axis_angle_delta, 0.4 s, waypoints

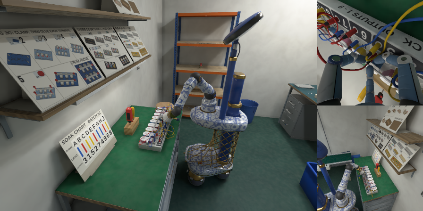R 453 330 69, 53 -48 -70, 35 87 -34, 20, tips 0 -19 133, 15 9 132, -15 9 133. Base. Camera 176 1577 837, 22 -87 -43, -97 -24 0

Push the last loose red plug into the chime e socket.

position: -0.9 0.7 1.3; gripper: 2.3; thumb: 0.0 0.1 -0.1; index: 0.4 0.2 0.2; middle: 0.0 0.0 0.0
base: 0.0 0.0 0.0
